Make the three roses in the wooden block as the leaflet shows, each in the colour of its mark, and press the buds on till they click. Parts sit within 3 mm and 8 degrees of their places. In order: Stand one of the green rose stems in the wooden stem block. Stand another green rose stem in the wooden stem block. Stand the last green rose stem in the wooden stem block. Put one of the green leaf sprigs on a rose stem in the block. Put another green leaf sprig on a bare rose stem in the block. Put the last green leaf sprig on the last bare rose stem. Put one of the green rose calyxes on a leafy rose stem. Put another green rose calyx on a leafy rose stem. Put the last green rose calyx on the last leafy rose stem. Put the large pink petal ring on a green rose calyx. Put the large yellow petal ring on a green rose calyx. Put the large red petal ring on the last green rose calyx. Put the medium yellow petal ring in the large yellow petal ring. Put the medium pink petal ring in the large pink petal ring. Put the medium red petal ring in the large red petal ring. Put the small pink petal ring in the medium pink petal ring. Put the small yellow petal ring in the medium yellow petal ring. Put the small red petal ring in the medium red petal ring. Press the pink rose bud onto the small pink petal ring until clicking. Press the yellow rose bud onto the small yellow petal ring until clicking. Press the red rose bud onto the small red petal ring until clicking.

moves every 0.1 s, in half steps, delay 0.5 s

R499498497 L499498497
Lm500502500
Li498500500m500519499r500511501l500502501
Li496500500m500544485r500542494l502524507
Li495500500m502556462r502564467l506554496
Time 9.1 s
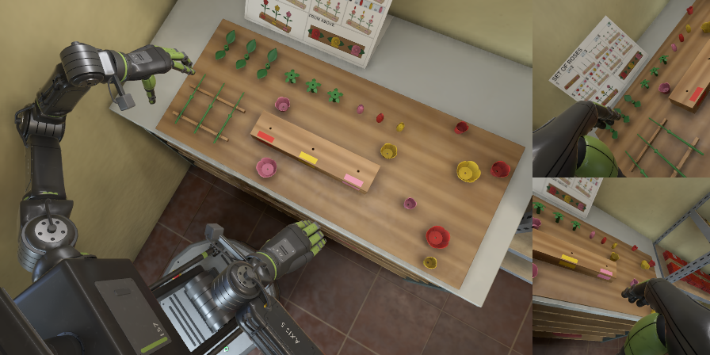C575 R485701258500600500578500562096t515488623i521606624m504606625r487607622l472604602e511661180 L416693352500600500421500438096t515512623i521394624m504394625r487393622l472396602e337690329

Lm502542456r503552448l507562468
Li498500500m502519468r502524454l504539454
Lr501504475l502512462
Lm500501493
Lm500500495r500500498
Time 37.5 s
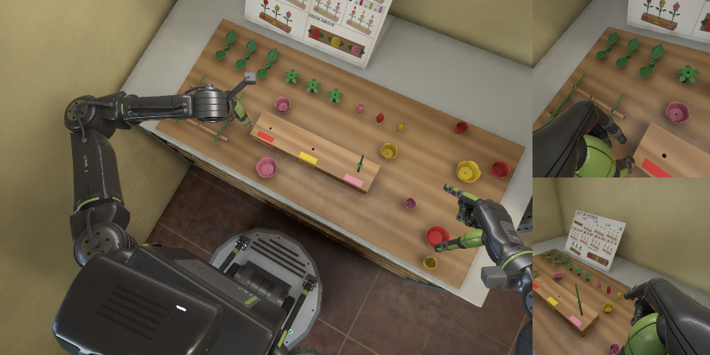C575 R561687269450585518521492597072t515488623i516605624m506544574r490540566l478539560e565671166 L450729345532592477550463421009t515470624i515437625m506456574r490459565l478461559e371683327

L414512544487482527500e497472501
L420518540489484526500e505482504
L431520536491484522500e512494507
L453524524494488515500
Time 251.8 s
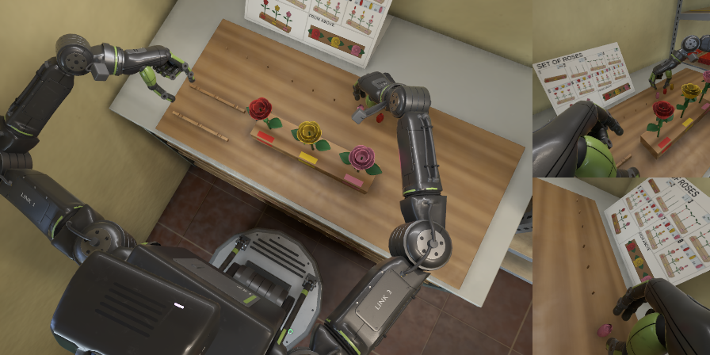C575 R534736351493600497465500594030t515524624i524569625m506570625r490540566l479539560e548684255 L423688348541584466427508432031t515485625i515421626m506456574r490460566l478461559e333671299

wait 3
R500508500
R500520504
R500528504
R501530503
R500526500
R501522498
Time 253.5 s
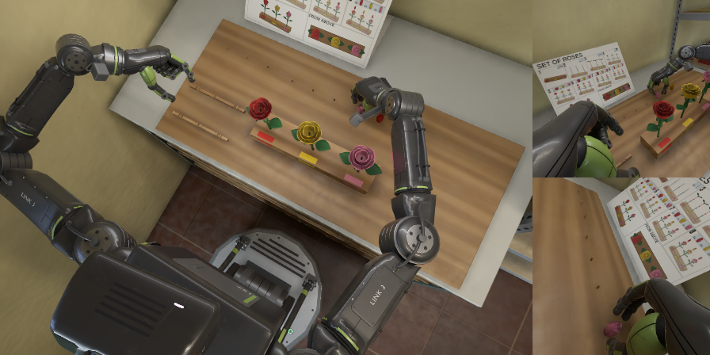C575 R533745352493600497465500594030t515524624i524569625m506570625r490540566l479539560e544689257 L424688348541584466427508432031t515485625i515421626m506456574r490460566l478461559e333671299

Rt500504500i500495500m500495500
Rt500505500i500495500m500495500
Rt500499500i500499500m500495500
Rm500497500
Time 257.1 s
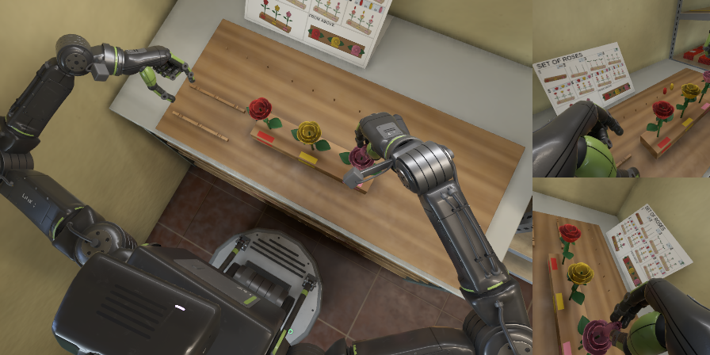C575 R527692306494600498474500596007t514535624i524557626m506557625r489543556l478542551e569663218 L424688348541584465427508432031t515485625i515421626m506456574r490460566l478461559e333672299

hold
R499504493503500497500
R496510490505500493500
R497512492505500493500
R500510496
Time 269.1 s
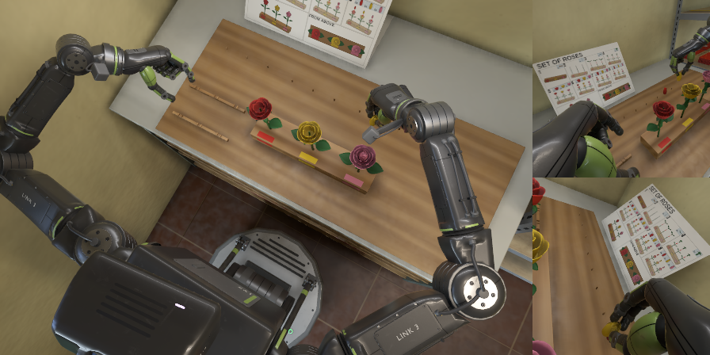C575 R531709331493600498469500595007t515533624i524557626m506554625r490543556l478542551e563671237 L423688348541584465427508432031t515485625i515421626m506456574r490460566l478461559e333672299

R423448477
R430464480
R444486483499502502500e488480512
R466508488
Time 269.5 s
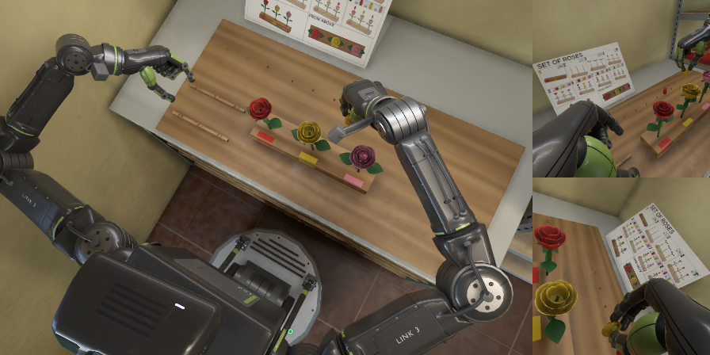C575 R515695327493600498471500596007t515533624i524557626m506554625r490543556l478542551e561663239 L423688348541584465427508432031t515485625i515421626m506456574r490460566l478461559e333672299

R485520494
R495516496
hold
hold
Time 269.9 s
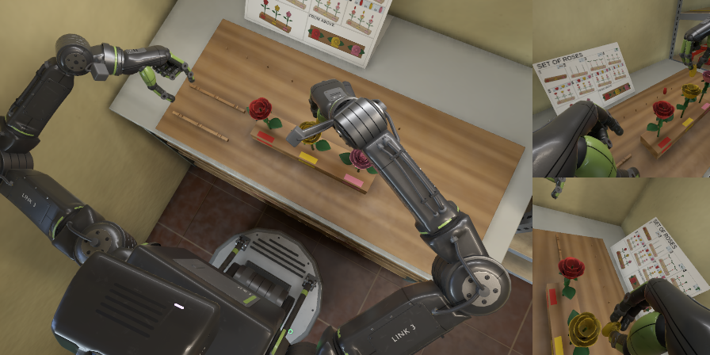C575 R501690324493600498473500596007t515533624i524557626m506554625r490543556l478542551e558657242 L423688348541584465427508432031t515485625i515421626m506456574r490460566l478461559e333671299

hold
hold
hold
hold
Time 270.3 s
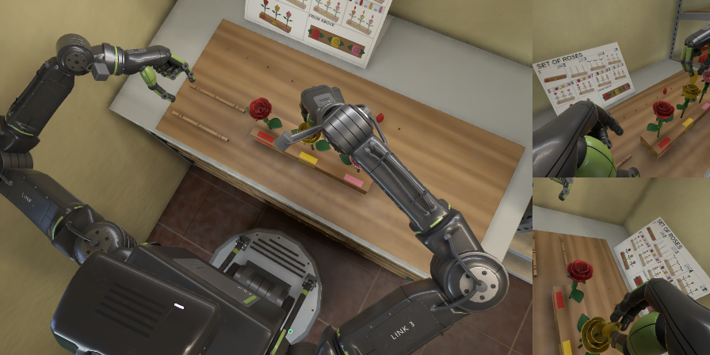C575 R499693323493600498473500596007t515533624i524557626m506554625r490543556l478542551e558658243 L423688348541584466427508432031t515485625i515421626m506456574r490460566l478461559e333671299

R503498497
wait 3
R495504496503500493500
R490510494505500487500
R490510494505500489500
R493508495502500494500
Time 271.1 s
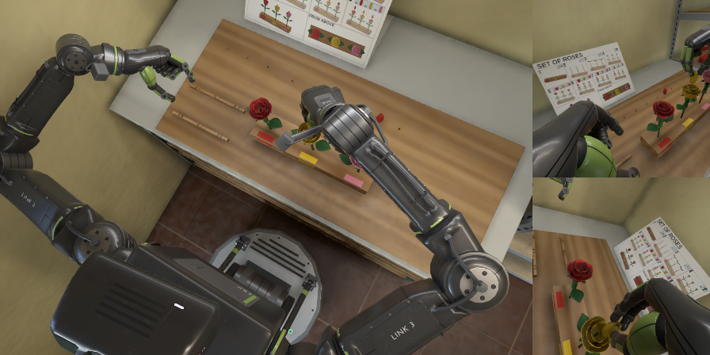C575 R499693323493600498473500596007t515533624i524557626m506554625r490543556l478542551e558658242 L423688348541584466427508432031t515485625i515421626m506456574r490460566l478461559e333671299

R497508497
R500510496
R502508496
R502508496
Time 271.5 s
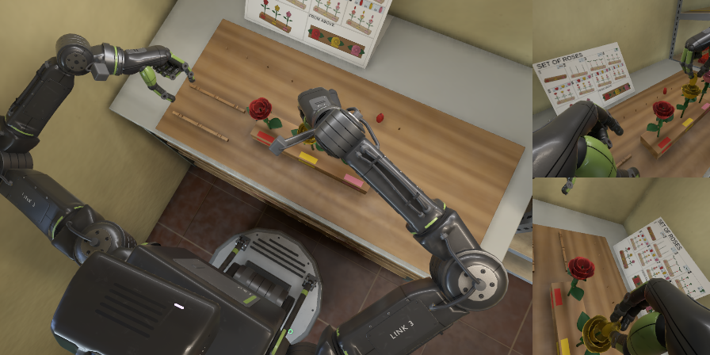C575 R498695323499600500473500596007t514533624i524557626m506554625r490543556l478542551e557657243 L423688348541584465427508432031t515485625i515421626m506456574r490460566l478461559e333671299

R501510498
R501510498
hold
hold
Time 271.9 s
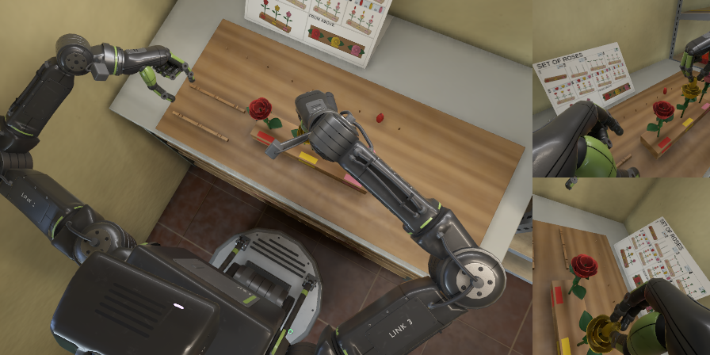C575 R498697323500600500473500596007t514533624i524557626m506554625r490543556l478542551e557658244 L424688348541584465427508432031t515485625i515421626m506456574r490460566l478461559e333671299

hold
R503500497t502511497i498492497m500497499
R505504498
R506504500
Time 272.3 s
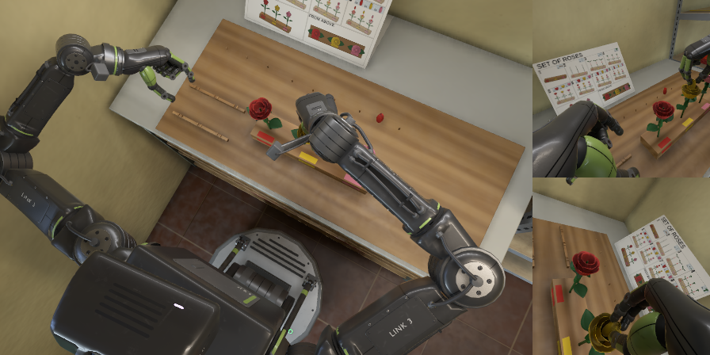C575 R498699323500600500473500596007t514533624i524557626m506554625r490543556l478542551e557659244 L423688348541584465427508432031t515485625i515421626m506456574r490460566l478461559e333671299

R506504500
R505508498t502510497
R503510497t502509497
R502510496
R502514496
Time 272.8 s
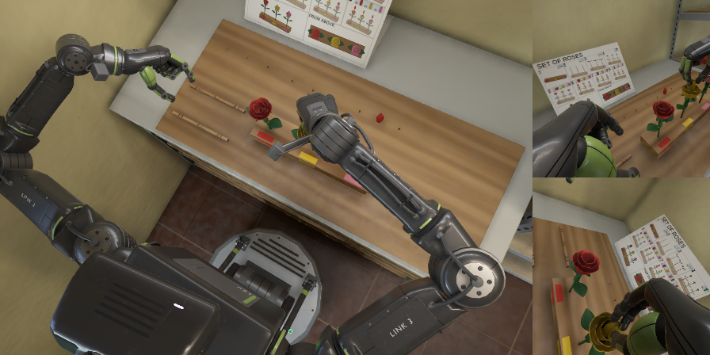C575 R498700323500600500473500596007t515533624i524557626m506554625r490543556l478542551e557660243 L423688348541584466427508432031t515485625i515421626m506456574r490460566l478461559e333671299

R502520496t502511497
R502524496t502514496i498491497m500497498
R502528496t502516495i498490496m500496498
R503530497i499492497m500493497
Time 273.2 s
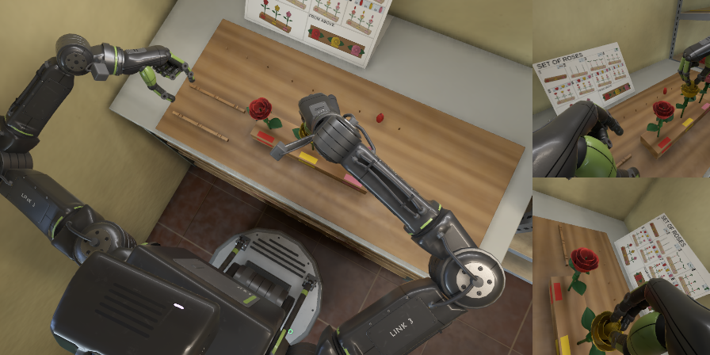C575 R499701323500600501473499596007t515533624i524557626m506554625r490543556l478542551e558661243 L423688348541584466427508432031t515485625i515421626m506456574r490460566l478461559e333671299

R504530495t502516495i498491497m500493497
Rt502517495
hold
hold
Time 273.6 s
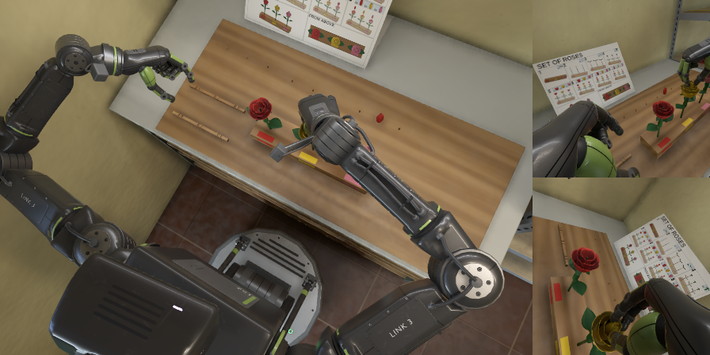C575 R498702323500600502473498596007t514533624i524556625m506553625r490543556l478542551e558661243 L423688347541584466427508432031t515485625i515421626m506456574r490460566l478461559e333671299

R504522495
R504516495
R505510498e501494498
R507504499t502515496i498491497
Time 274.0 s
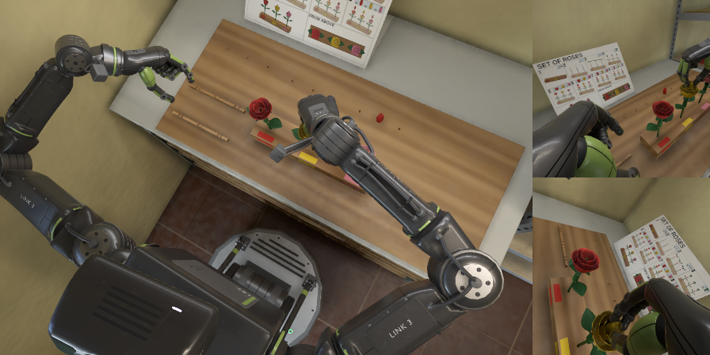C575 R498702323500600502473498596007t514533624i524557625m506553625r490543556l478542551e558662243 L423688347541584466427508432031t515485625i515421626m506456574r490460566l478461559e333671299

R508500497
R508500497t501510497i499493498m500495497
R505500498t500504499i500498499m500498499
Rt500499500i500501500m500501500
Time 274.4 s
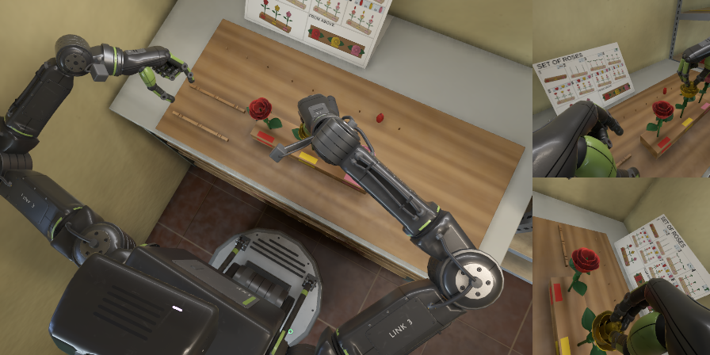C575 R499702323500600502473499596007t514534624i524557626m506554625r490543556l478542551e558660243 L423688347541584466427508432031t515485625i515421626m506456574r490460566l478461559e333671299

R502500496t500497500i500504500m500504500
Rt500495500i500505500m500506500
Rt500492500i500510500m500513500r500500503l501498503
Rt501494500i499507500r500499504l501497505
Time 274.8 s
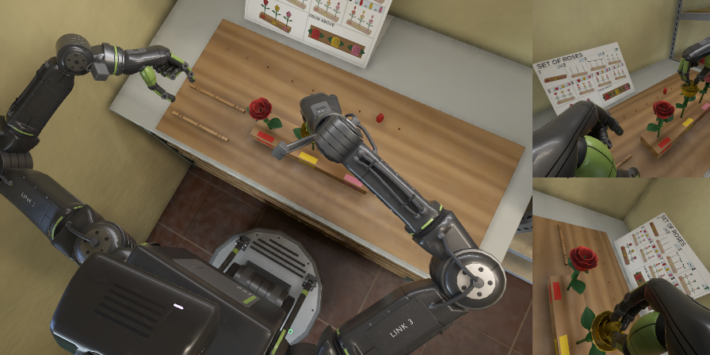C575 R500701324500600501473499596007t514534624i524557626m506554625r490543556l478542551e558660243 L424688348541584465427508432031t515485625i515421626m506456574r490460566l478461559e333671299

Rt501499500i499504500m500506500r500498507l501497505
Rr500499504l500499505
Rr500500504
Rr500500502l500500503
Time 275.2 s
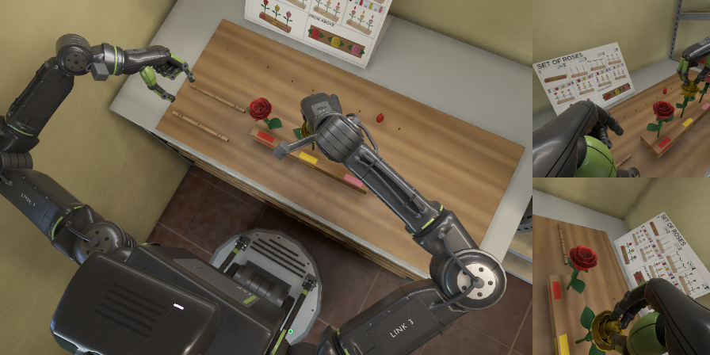C575 R500702323500600500473500596015t514530624i524561626m506559625r490543556l478542551e558660243 L423688348541584465427508432031t515485625i515421626m506456574r490460566l478461559e333671299

Rr500500502
Rr500500502
Rr500500502
Rr500499501
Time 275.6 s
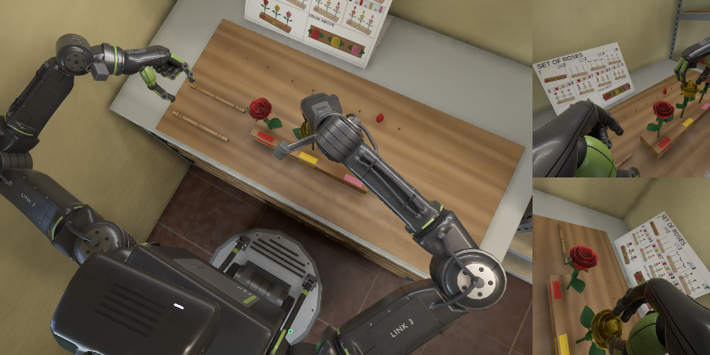C575 R500702323500600500473500596025t515527624i524567626m506567625r490541563l478539557e558660243 L423688348541584466427508432031t515485625i515421626m506456574r490460566l478461559e333671299

R502496496t500497500i500502499m500503500
R502484496
R503474499i500502500
R517480505500504500500
R536494513500510500500
R558516522501514503500
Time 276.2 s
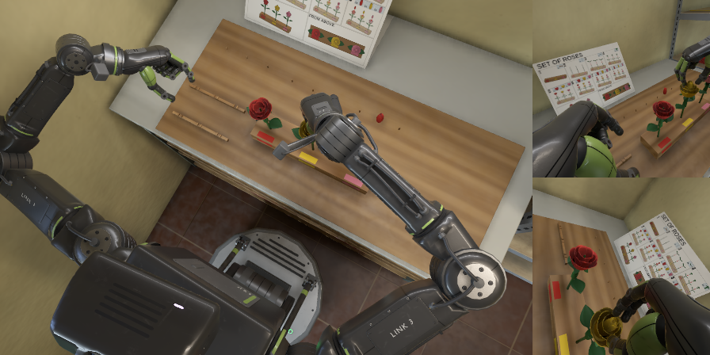C575 R500701323500600500473500596025t515527624i524567626m506567625r490540566l478539559e558660243 L423688348541584466427508432031t515485625i515421626m506456574r490460566l478461559e333671299

R575538527500518504500
R581552529500520504500
R580554531501522503500
R578556531501522503500e503524497
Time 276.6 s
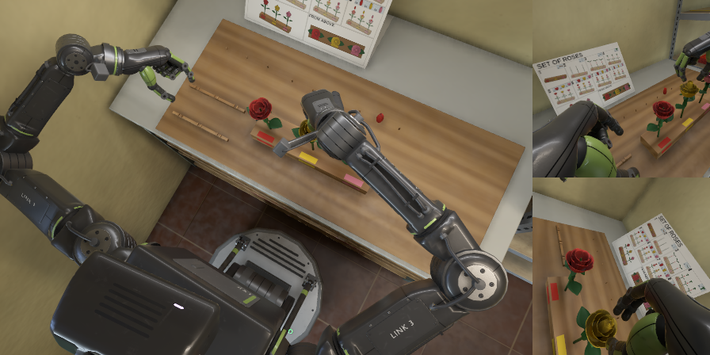C575 R504698325500600500477500597030t515524624i524569626m506570625r490540566l478539559e558659242 L423688348541584466427508432031t515485625i515421626m506456574r490460566l478461559e333671299

R576560530501520503500
R575562529501520503500
R573564528501522503500
R567566526501522503500
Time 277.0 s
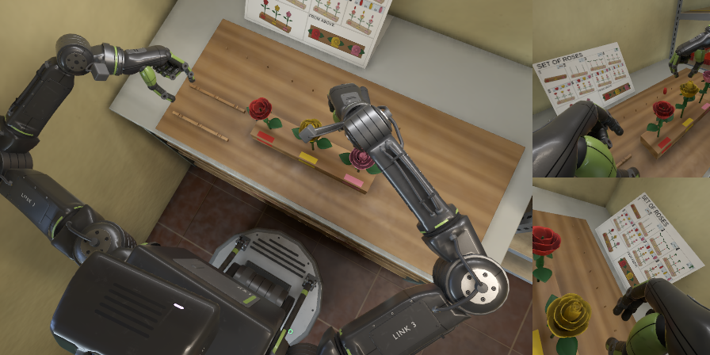C575 R521709332497600500492499600030t515524624i524569626m506570625r490540566l478539559e560666240 L424688348541585466427508432031t515485625i515421626m506456574r490460566l478461559e333671299

R558566522501518503500
R534554512501512503500
R512538503
R501518498
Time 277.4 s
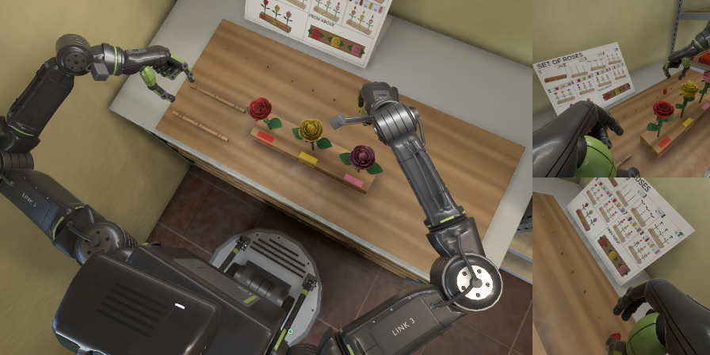C575 R535721338495600501505500600030t515524624i524569626m506570625r490540566l478539559e560673241 L423688348541584466427508432031t515485625i515421626m506456574r490460566l478461559e333672299

hold
hold
hold
R505508504
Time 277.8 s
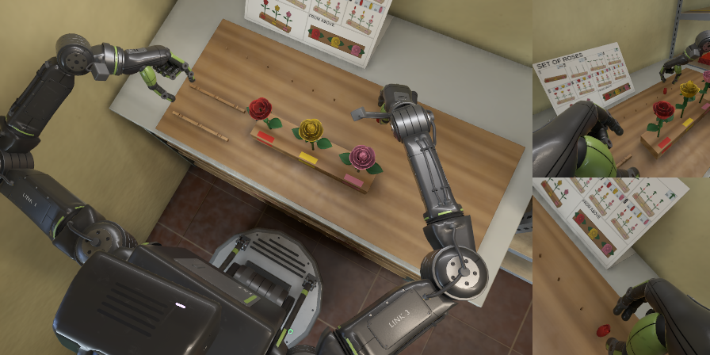C575 R545735343493600501517500599030t515524624i524569626m506570625r490540566l478539559e559679243 L424688348541584466427508432031t515485625i515421626m506456574r490460566l478461559e333672299

R508520508
R506528507e489508515
R504530506
R501528503
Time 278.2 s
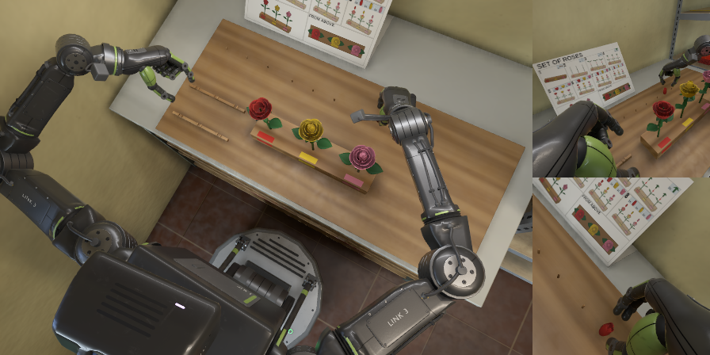C575 R545736343493600501517500599030t515524624i524569626m506570625r490540566l478539559e559680243 L423688348541584466427508432031t515485625i515421626m506456574r490460566l478461559e333672299

R501524498
R502510496
hold
hold
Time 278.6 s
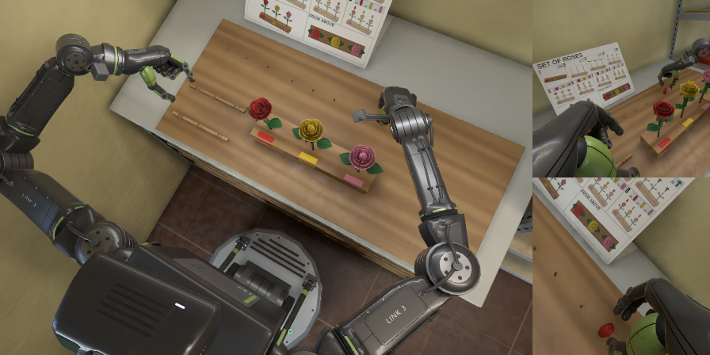C575 R546741345493600501517500599030t515524624i524569626m506570625r490540566l478539559e557682245 L424688348541584466427508432031t515485625i515421626m506456574r490460566l478461559e333671299

Rt500505500i500494500m500495500
hold
Rt500505500i500494500m500495500
Rt500504500i500494500m500495500
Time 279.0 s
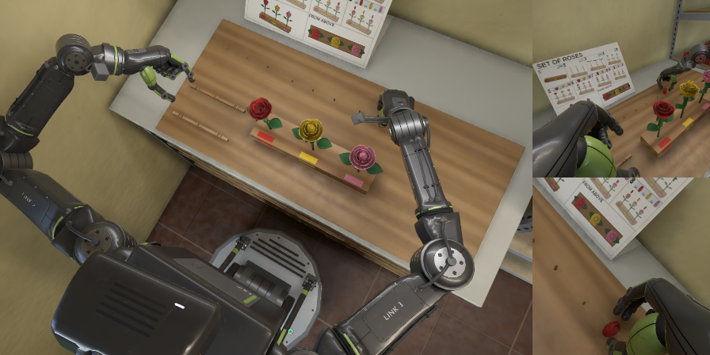C575 R547745345493600502517500599030t515524624i524569626m506570625r490540566l478539559e556684245 L423688348541584465427508432031t515485625i515421626m506456574r490460566l478461559e333671299

Rt500504500i500494500m500495500
Ri500494500m500495500
Rt500504500i500494500m500495500
Rt500499500i500499499m500495500
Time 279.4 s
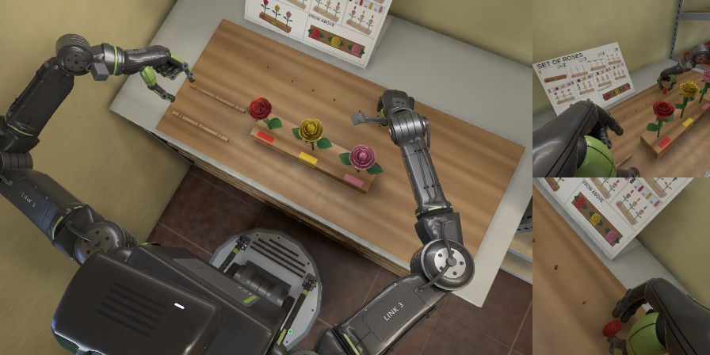C575 R547745345493600502517500599021t515529624i524564626m506565625r490540566l478539559e556684245 L423688348541584466427508432031t515485625i515421626m506456574r490460566l478461559e333671299

Rm500495500
Rm500495500
Rm500495500
Rt500505499i500499500m500499499
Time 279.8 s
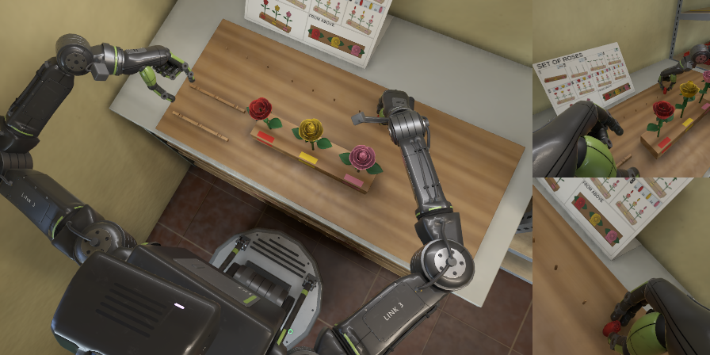C575 R547745345493600502517500599012t515531625i524558626m506559625r490540566l478539559e556684245 L423688348541584466427508432031t515485625i515421626m506456574r490460566l478461559e333671299

Rt500509498i499497499m500499498r500500498l501501498
Rt500507498r500500497
Rt501506499m500498499l501500497
Rt501506499i499496499m500497499r500500497l500500498
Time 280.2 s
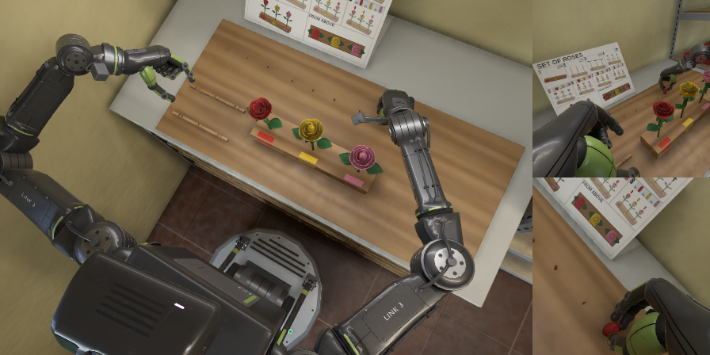C575 R547745345493600502517500599011t515530625i524558625m506554626r490540566l478539559e556684245 L423688348541584466427508432031t515485625i515421626m506456574r490460566l478461559e333671299

Rt501507499r500500497l500500498
Rt501508498i499495499m500496498l500500498
Rr500500497l500501498
R501496498
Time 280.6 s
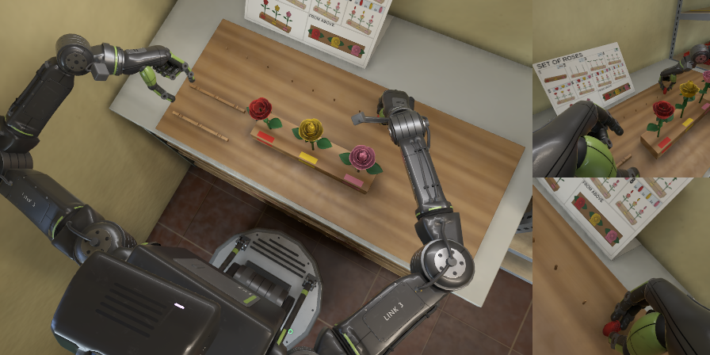C575 R547745345493600502517500599009t515532624i524558625m506554625r490540563l479540557e556684245 L423688348541584465427508432031t515485625i515421626m506456574r490460566l478461559e333671299

R499484497i499494498r500501497l500501498
R494468498
R478448495
R457434495m499497499r499501499l500501499
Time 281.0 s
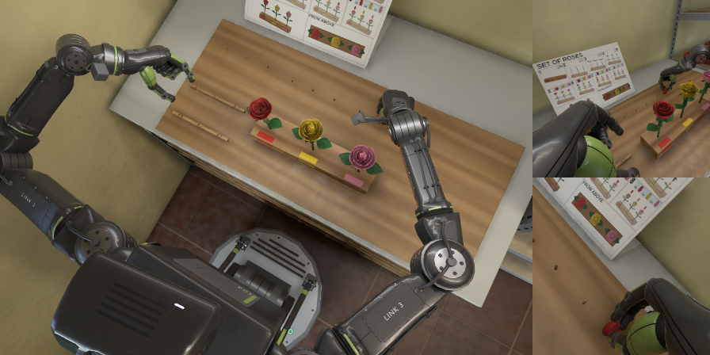C575 R547745345493600502517500599008t515533624i524558626m507554625r490540560l479540554e556684245 L423688348541584466427508432031t515485625i515421626m506456574r490460566l478461559e333671299

R440428492
R430430492t500509498r499501499l500501499
R427432493t501510497i499493498m500497499r500501499e490458518
R425436493t501511497
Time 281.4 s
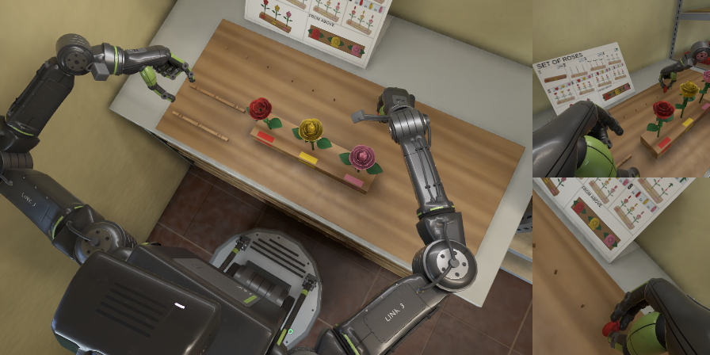C575 R544739345493600502517500599008t515533624i524558626m507554625r491541558l478541553e557681245 L424688348541584465427508432031t515485625i515421626m506456574r490460566l478461559e333671299

R423438492i499492497r500501499
R421438491m500496498
R421438491
R421440491t502509497i498494497m500497498
